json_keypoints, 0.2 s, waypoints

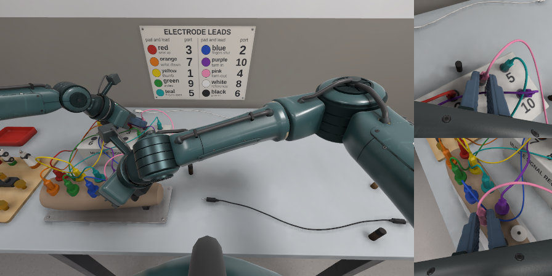R 355 214 121, 24 66 -72, 94 -35 -1, 13. L 597 216 117, 51 -44 -73, -65 -76 0, 13. Base. Head 0 42. Camera 112 0 484, 74 0 -67, 0 -100 0
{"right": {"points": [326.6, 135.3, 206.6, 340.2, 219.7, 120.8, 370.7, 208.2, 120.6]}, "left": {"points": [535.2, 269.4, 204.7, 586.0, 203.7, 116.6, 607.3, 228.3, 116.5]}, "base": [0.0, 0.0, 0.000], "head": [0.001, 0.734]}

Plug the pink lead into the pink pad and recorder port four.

{"right": {"points": [327.0, 135.2, 205.1, 346.2, 216.8, 118.6, 364.9, 209.7, 118.5]}, "left": {"points": [535.6, 269.2, 202.7, 589.9, 208.2, 114.2, 603.3, 223.6, 114.1]}, "base": [0.2, -0.2, -0.001]}
